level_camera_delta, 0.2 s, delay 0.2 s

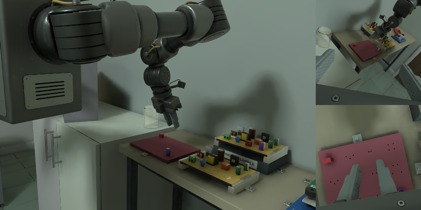R 67 278 981, 32 90 28, 65 0 -76, 27. L -427 53 1134, 94 28 -17, -13 -17 -98, 110. Base. Camera 387, 1 21 98, 100 -3 0

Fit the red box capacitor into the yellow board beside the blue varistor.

R459526599500500499500 L500500500500500500500 B500500500
